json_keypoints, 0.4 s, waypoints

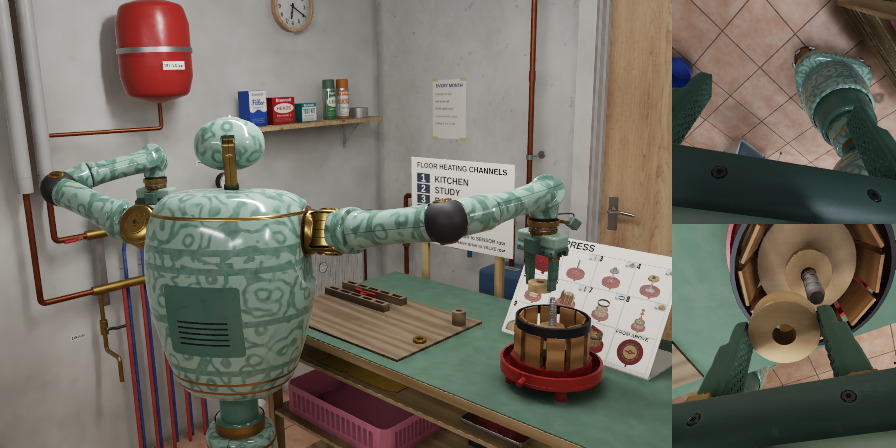R 122 -723 239, 1 0 -100, -71 -70 -1, 53. L 360 376 295, 0 0 -100, 0 -100 0, 110. Base. Camera -1399 -614 714, 95 23 -21, 23 -97 -3
{"right": {"points": [120.0, -723.2, 359.5, 147.5, -697.1, 240.0, 95.9, -748.3, 239.0]}, "left": {"points": [360.5, 376.0, 415.4, 360.5, 310.9, 295.4, 360.4, 440.9, 295.4]}, "base": [0.0, 0.0, 0.000]}

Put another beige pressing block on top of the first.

{"right": {"points": [104.2, -749.0, 351.6, 127.2, -727.0, 231.8, 82.3, -770.8, 231.5]}, "left": {"points": [361.0, 376.1, 415.2, 361.0, 311.1, 295.2, 360.9, 441.1, 295.2]}, "base": [-0.1, 0.1, 0.000]}
